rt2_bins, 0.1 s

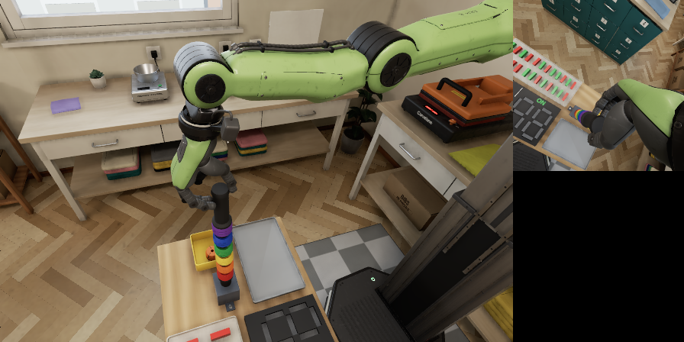R 686 -164 420, -50 5 -86, 86 -7 -51, 33, tips 14 22 124, 24 68 125, 6 72 125, -10 43 56. Base. Camera 772 172 815, -31 -65 -69, -92 38 5

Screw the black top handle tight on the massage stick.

0 128 127 128 130 132 90 206 128 128 128 128 128 128 128 128 128 128 128 128 128 128 128
